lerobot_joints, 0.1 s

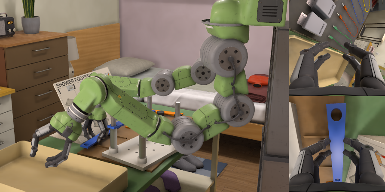R joints -1 34 23 35 143 113 155, 644 -188 39, 0 0 -100, 98 -19 0, 31, tips 19 -23 146, 18 24 146, -18 24 146, -18 -23 146. L joints 25 -15 64 78 33 -106 -152, 565 427 235, 58 28 -77, 73 25 64, 35, tips 18 26 147, 18 -26 147, -18 -26 146, -18 25 146. Torso joints 750. Base. Camera 7 1398 741, 24 -93 -29, -97 -26 1
{"right_j1.pos": -0.8, "right_j2.pos": 34.2, "right_j3.pos": 23.0, "right_j4.pos": 35.0, "right_j5.pos": 143.4, "right_j6.pos": 112.5, "right_j7.pos": 155.0, "right_grip.pos": 25, "right_thumb_x.pos": 18.6, "right_thumb_y.pos": -22.9, "right_thumb_z.pos": 145.7, "right_index_x.pos": 18.4, "right_index_y.pos": 24.1, "right_index_z.pos": 145.9, "right_middle_x.pos": -18.4, "right_middle_y.pos": 23.9, "right_middle_z.pos": 146.0, "right_ring_x.pos": -18.4, "right_ring_y.pos": -23.2, "right_ring_z.pos": 146.2, "left_j1.pos": 25.3, "left_j2.pos": -15.0, "left_j3.pos": 64.4, "left_j4.pos": 78.1, "left_j5.pos": 33.2, "left_j6.pos": -105.7, "left_j7.pos": -151.7, "left_grip.pos": 28, "left_thumb_x.pos": 18.2, "left_thumb_y.pos": 25.6, "left_thumb_z.pos": 146.8, "left_index_x.pos": 18.4, "left_index_y.pos": -25.6, "left_index_z.pos": 146.8, "left_middle_x.pos": -18.4, "left_middle_y.pos": -25.8, "left_middle_z.pos": 146.4, "left_ring_x.pos": -18.4, "left_ring_y.pos": 24.9, "left_ring_z.pos": 146.5, "t1.pos": 750.4, "forward.pos": 0.0, "left.pos": 0.0, "turn_left.pos": 0.0}

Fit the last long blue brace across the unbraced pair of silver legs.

{"right_j1.pos": -0.9, "right_j2.pos": 32.5, "right_j3.pos": 27.0, "right_j4.pos": 36.0, "right_j5.pos": 140.6, "right_j6.pos": 117.6, "right_j7.pos": 152.3, "right_grip.pos": 13, "right_thumb_x.pos": 18.5, "right_thumb_y.pos": 9.8, "right_thumb_z.pos": 129.4, "right_index_x.pos": 18.4, "right_index_y.pos": -21.2, "right_index_z.pos": 119.5, "right_middle_x.pos": -18.4, "right_middle_y.pos": -23.3, "right_middle_z.pos": 118.5, "right_ring_x.pos": -18.4, "right_ring_y.pos": 22.8, "right_ring_z.pos": 118.7, "left_j1.pos": 25.3, "left_j2.pos": -15.0, "left_j3.pos": 64.4, "left_j4.pos": 78.1, "left_j5.pos": 33.1, "left_j6.pos": -105.7, "left_j7.pos": -151.7, "left_grip.pos": 28, "left_thumb_x.pos": 18.1, "left_thumb_y.pos": 26.0, "left_thumb_z.pos": 146.7, "left_index_x.pos": 18.4, "left_index_y.pos": -25.9, "left_index_z.pos": 146.4, "left_middle_x.pos": -18.4, "left_middle_y.pos": -25.7, "left_middle_z.pos": 147.0, "left_ring_x.pos": -18.4, "left_ring_y.pos": 25.2, "left_ring_z.pos": 146.5, "t1.pos": 750.5, "forward.pos": -0.1, "left.pos": -0.1, "turn_left.pos": 0.0}
